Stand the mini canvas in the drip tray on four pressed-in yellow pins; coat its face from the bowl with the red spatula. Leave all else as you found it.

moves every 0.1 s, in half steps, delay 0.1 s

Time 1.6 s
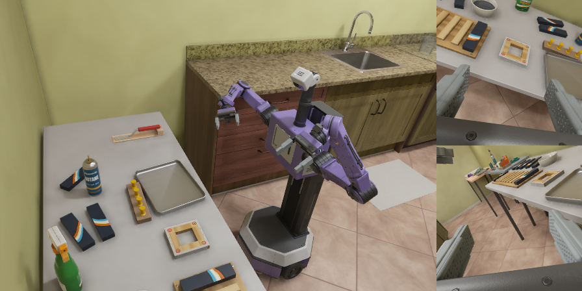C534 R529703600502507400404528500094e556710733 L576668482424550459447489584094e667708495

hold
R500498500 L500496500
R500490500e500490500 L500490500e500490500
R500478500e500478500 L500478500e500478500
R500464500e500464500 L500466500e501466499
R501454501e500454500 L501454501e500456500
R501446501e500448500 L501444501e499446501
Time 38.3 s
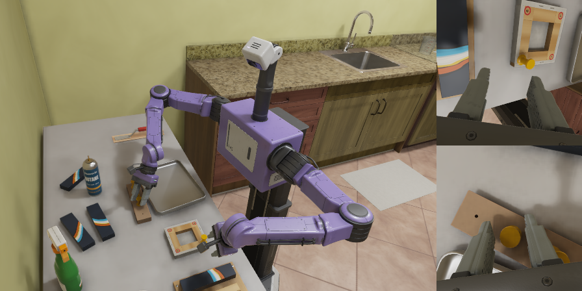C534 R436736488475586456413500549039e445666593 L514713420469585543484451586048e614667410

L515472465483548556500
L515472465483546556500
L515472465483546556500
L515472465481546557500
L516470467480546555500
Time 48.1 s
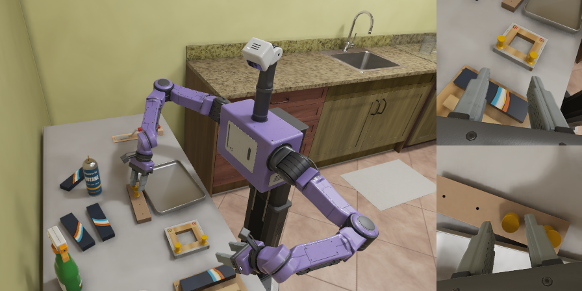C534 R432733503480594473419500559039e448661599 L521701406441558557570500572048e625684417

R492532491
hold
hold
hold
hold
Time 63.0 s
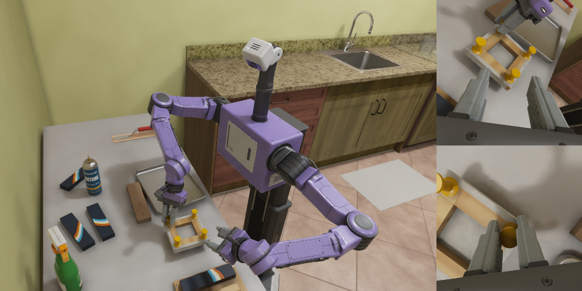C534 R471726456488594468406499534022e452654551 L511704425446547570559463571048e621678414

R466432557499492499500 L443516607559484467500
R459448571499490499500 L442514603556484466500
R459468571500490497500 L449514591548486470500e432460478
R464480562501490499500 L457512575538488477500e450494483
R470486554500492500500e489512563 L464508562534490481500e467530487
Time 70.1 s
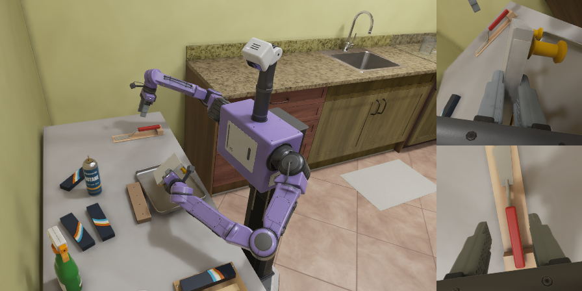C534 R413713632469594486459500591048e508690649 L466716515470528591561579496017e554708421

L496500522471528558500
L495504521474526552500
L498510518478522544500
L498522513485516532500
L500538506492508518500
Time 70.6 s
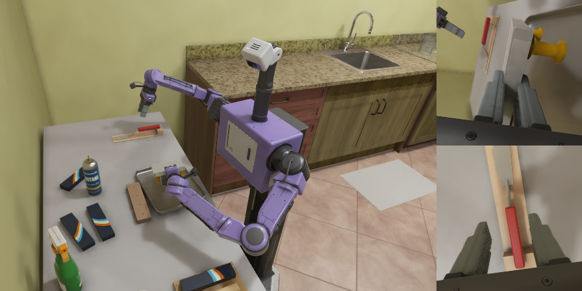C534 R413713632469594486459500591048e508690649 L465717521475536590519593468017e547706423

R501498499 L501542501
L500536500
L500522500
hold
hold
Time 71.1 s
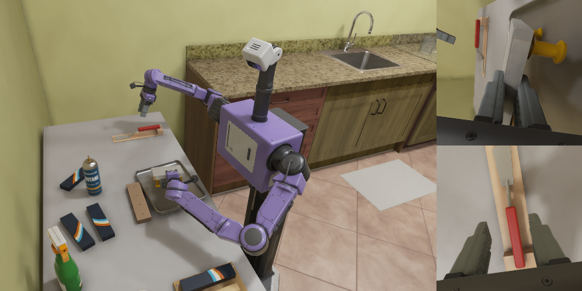C534 R413713631469594486459500591048e508690649 L465725521475537589510593464017e547709425

hold
R500522500 L501502499497500500540
R503548500 L501504499497500500540
R504576502499500501500e522536491 L502510496497500500540
R506590500e525540489 L500514492500500500540
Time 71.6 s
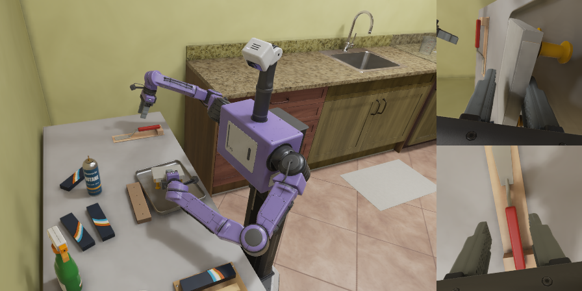C534 R413718631469594486459500591048e510692649 L465726521475537589510593464059e548709425

R506590500e522538489 L502520487500500500536
R506580500e518530490 L505518482
R503562500 L509504471
R500548500 L512490457
R500528500 L514478447501498499500
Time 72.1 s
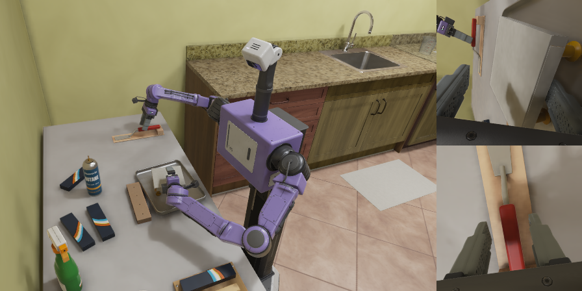C534 R414735632469594486459500591048e513699647 L466729518475538589510593464094e550710424

L512476444504496496500
L503476452510486491500
L492480464517474483500
L482482471526462475500
L476482470530456471500
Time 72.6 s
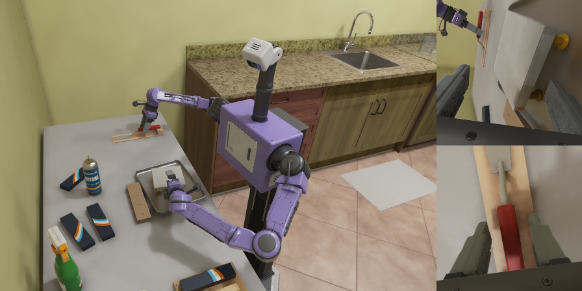C534 R414739632469594486459500591048e514700646 L466724506468533589521594472094e559709419

L472482469535450467500
L471482467535448467500
L472484466536446465500
L471484464536446465500
L474486467535450467500
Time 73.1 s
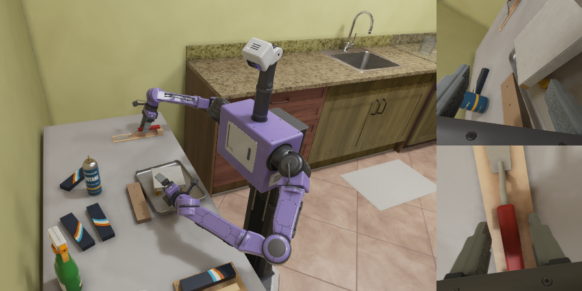C534 R414739632469594486459500591048e514700646 L460720499441523578549587511094e567709416

L476486470532454469500e507476483
L479486470532456469500e511506501
L478486469533452468500e517548528
L475486463536448465500e517576549
L474488459535444464500
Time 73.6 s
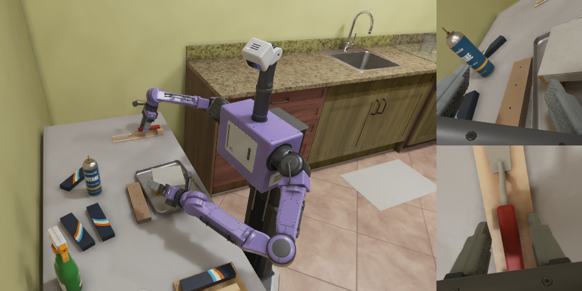C534 R414739632469594486459500591048e514699646 L455716492422523558557565551094e570713418

L474490456536444462500
L474490456536444462500
L476490458538444464500
L478490460535444464500
L481492463535446464500
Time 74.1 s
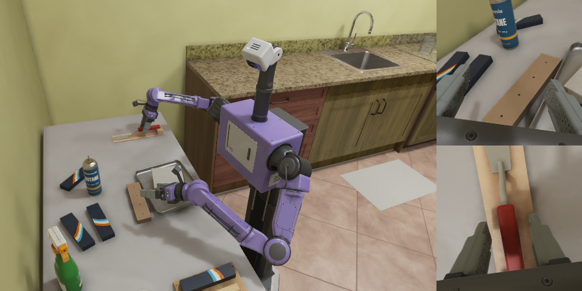C534 R414739632469594486459500591048e514700646 L449714484412534532543534583094e568723427

L482494465532448466500
L486494469529456472500
L490494477523464477500
L494496484515476484500
L498500491508488491500
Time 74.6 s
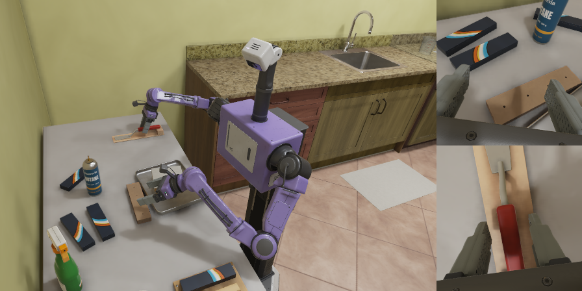C534 R414739632469594486459500591048e514700646 L446712476414550509513504599094e557723433

L500500497
hold
hold
R501500499500500500460
R500500500500500500460
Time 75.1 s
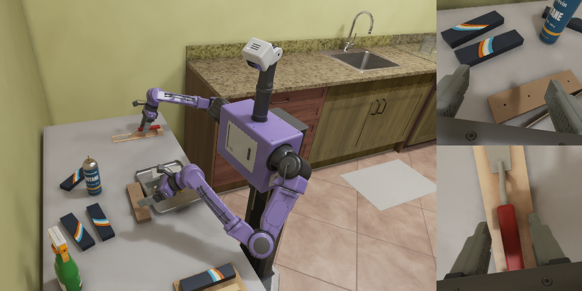C534 R414739632469594486459500591048e514700646 L445712475416553507508500600094e555723433

R500500500500500500463 L500500500
R500500500
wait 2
R500478500
R500452500
R501420499
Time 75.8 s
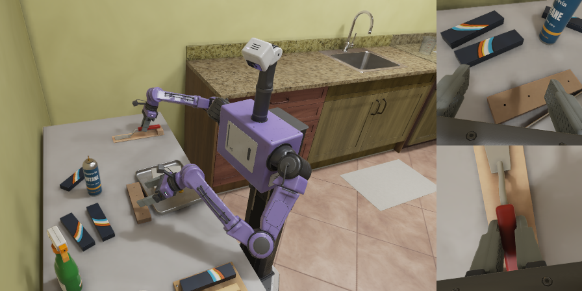C534 R414735632469594486459500591019e514698647 L445712475416553507508501600094e555722433

R502400493e482470510
R507400469500498500500
R512412438500496500500
R518442409501494499500
R522464389500494500500
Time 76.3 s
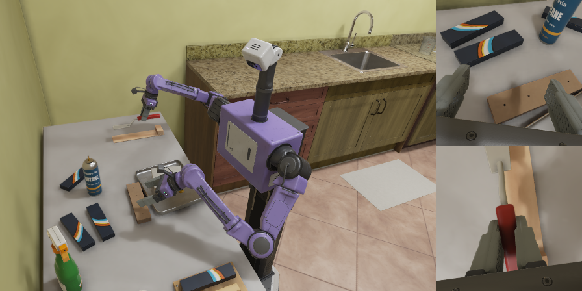C534 R415716625468594485458500591019e511693649 L445712475416553507508501600094e555723433

R524480380499494499500
R524486377499492499500
R524488377499492499500
R525488378500492500500
R525486378499492501500
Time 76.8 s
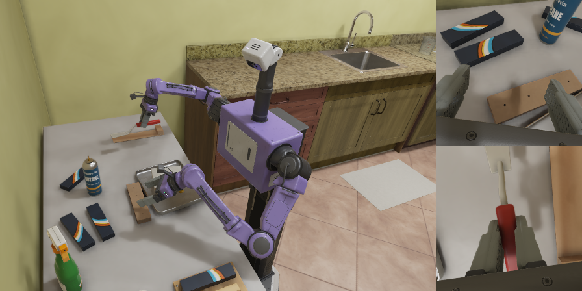C534 R421712595470594484453500588019e503685649 L445712475416553506508501600094e555723433

R525484378499492501500
R525484378499494499500
R525486378499494499500
R523486378499492499500
R523486378499492501500
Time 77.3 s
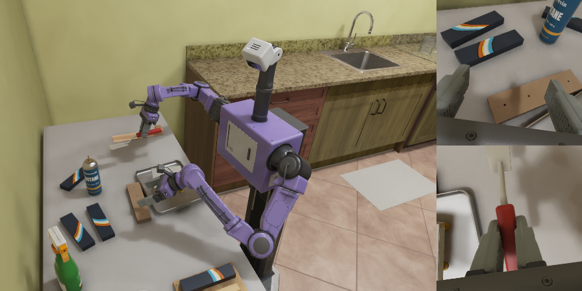C534 R426709570471594483449500586019e490679647 L445712475416553506508501600094e555723433

R525484378499492501500
R525484378499494501500
R524484380500494500500
R522486381499494499500
R520486394499494499500
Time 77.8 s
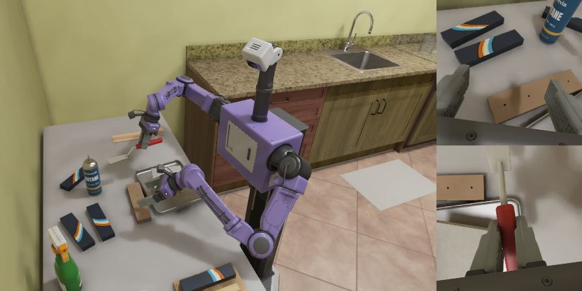C534 R432705542472594481444500583019e469668634 L445712475415553506508501600094e555723433

R516488413499494501500
R512492447
R504496478
hold
hold
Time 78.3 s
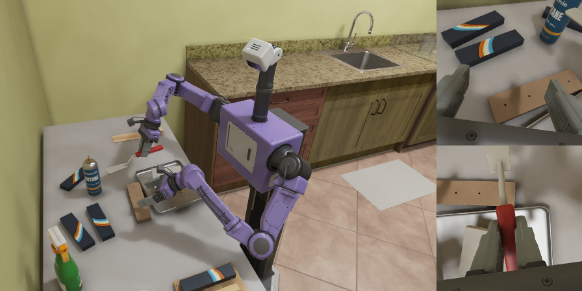C534 R435704527472594480441500581019e458661621 L445712475415553507508501600094e555723433

hold
hold
B500500506
B500500515
B500500528
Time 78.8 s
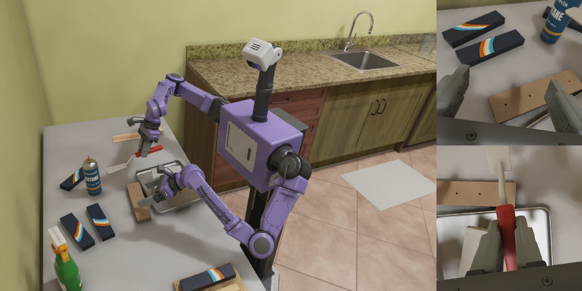C534 R435704526472594479441500580019e458661621 L446712474415553506507501600094e555723433

R502498496 B500500538
L502500496 B500500548
B500500557
L503500497 B500500565
R501500499 B501500571
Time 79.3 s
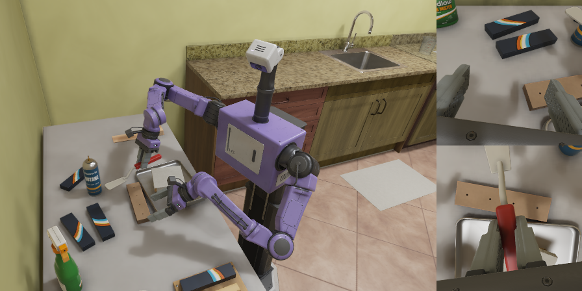C534 R439704501477594475426500568019e444661598 L461712452416553489488501599094e577723433

B501500575
L501500499 B501500579
R501500499500498500500 B500500581
B501500581
B501500579
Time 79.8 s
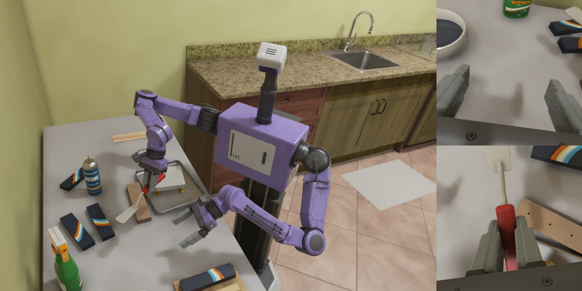C534 R455704466485594469410500543019e431661560 L490712425423553466460500592094e606723441

B501500576
B501500572
B501500565
B501500557
R499498501 B500500549
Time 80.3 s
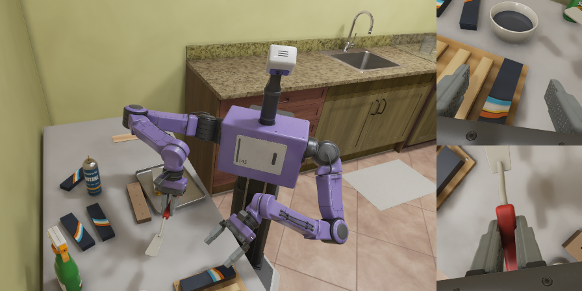C534 R475704442493594466402500520019e429661531 L518712411433553448439500580094e626723452

L499498501 B500500539
B501500528
R497500503 L496498501 B501500517
R496500501500502500500
hold
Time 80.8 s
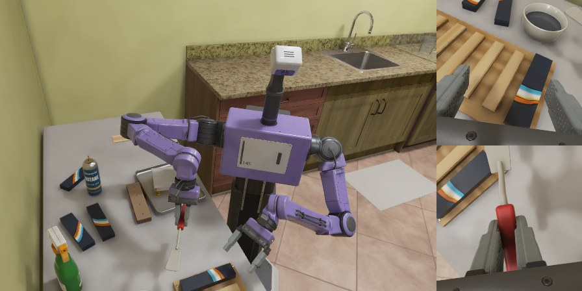C534 R486704433497594466400500509019e431661514 L532712406439553441431500572094e636722460

hold
L500500503
hold
hold
hold
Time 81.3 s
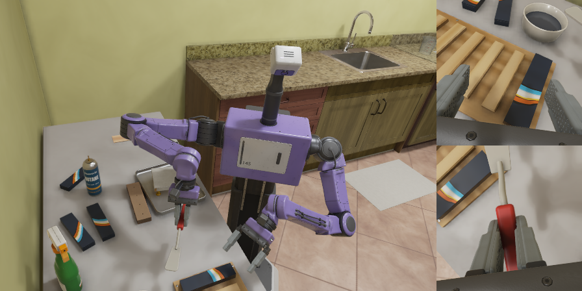C534 R486704433496594466401500510019e431661513 L532712407439553441431500572094e636723460

R497500497
R489500478507502499500
R477502453514506498500
R465504427523508496500
R456506411526510496500
R452504404527512494500
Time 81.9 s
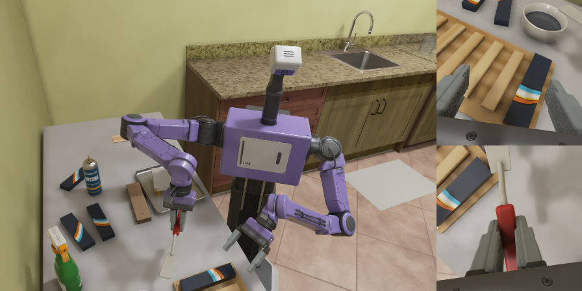C534 R482704426497596473401500513019e434658507 L532712407439553441431501572094e636723460

R452504404529512496500e551484407
R452502404530512495500e563492399
R453502405527510494500
R458502414523510496500
R467502430519508497500
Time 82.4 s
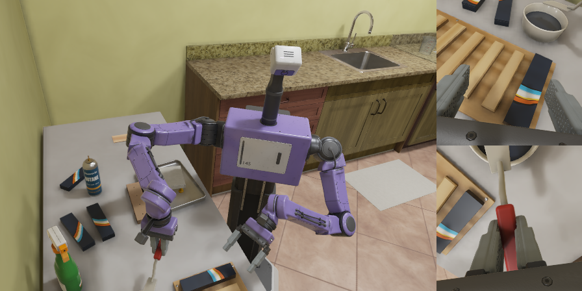C534 R471705404500600498402501522019e446655485 L532712407439553441431501572094e636722460

R480502459
R490500482504502502500
hold
R500498503500500500500
hold
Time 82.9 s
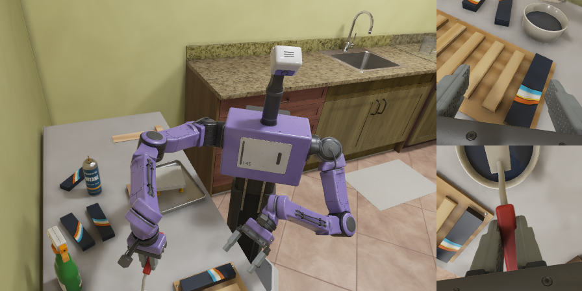C534 R467705395501600506403500525019e456655475 L532712407439553441431501572094e636722460

hold
R501518499
R501536499
R500552500
R500554500
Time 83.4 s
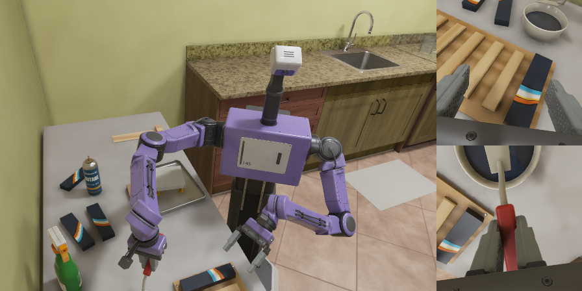C534 R467708395502600506403500526019e456656475 L532712407439553441431500572094e636723460

R500554500
R500548500
R500532500
hold
hold
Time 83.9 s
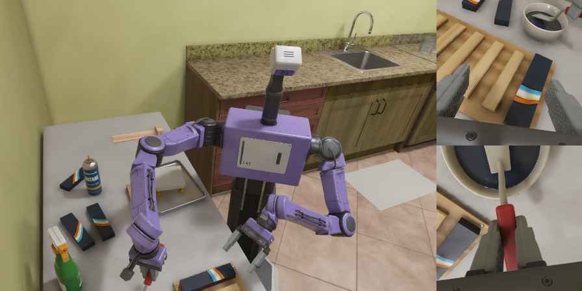C534 R467720395502600506403500525019e455661474 L532712407439553441431501572094e636723460

hold
R500486500e499504501
R500474500e500498500
R500466500
R500468503499500501500
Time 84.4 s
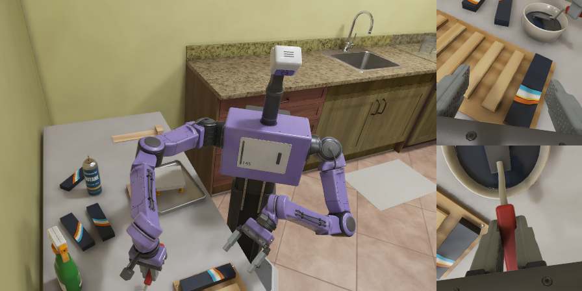C534 R467717395502600506403500526019e455660474 L532712407439553441431501572094e636723460

R501482507490500504500
R502498511478500506500
R503512516470500508500
R505516520464500508500
R506518522461500508500
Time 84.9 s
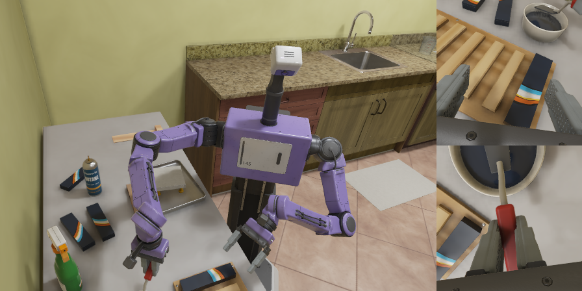C534 R467715396498600495403499526019e449659481 L532712406439553441431500572094e636723460

R508516525461500508500
R513506539467500508500
R518492559474500507500
R520480571e465508569
R517478568
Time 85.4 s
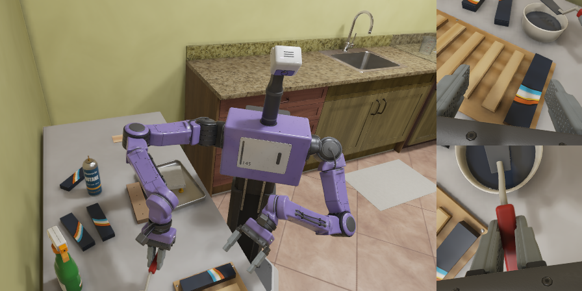C534 R469717405491594466403500526019e436661500 L532712406439553441431500572094e636723460

R512482543500498500500
R506492519
hold
hold
hold
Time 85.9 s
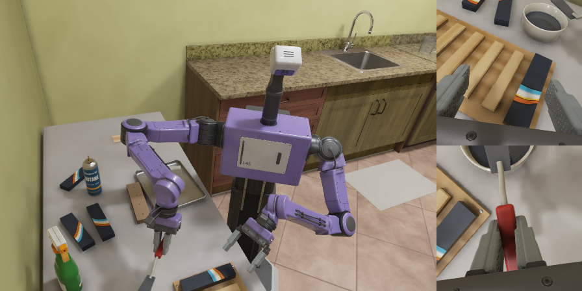C534 R471714413491593465403500525019e434662504 L532712407439553441431500572094e636723460

hold
B494500493
B485500482
B474501467
R498494513 L498494510 B464502454
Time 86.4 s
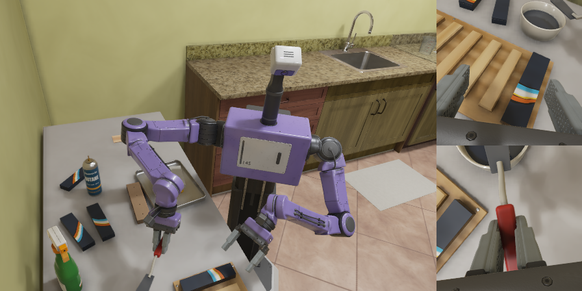C534 R470715416491594466404500527019e434662509 L530713409438553443432500573094e635723462

R496494514497502500500 L497494511 B454502443
B447503436
R501498504 L501498504 B441504429
B437505424
R503498503 L503498503 B435505423
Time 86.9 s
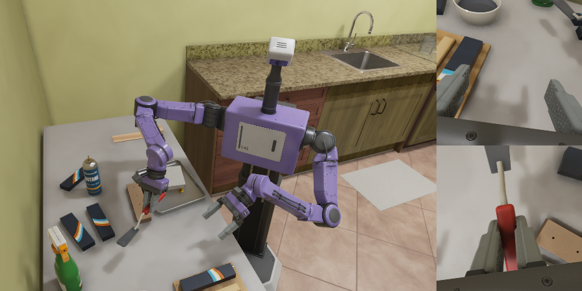C534 R452714464483593468412501547019e437662562 L510712444427553457449500586094e624722473

B435505422
B436505425
B440505429
B445504437
B453503446
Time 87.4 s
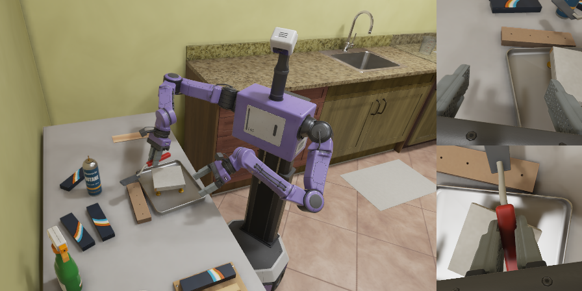C534 R446714538474593474430501572019e464662640 L495712501417553481478501597094e612722495

B461502457
R499502493 B471502467
R498502491 L499504493 B482501480
B493501492
R496502490 L499504490
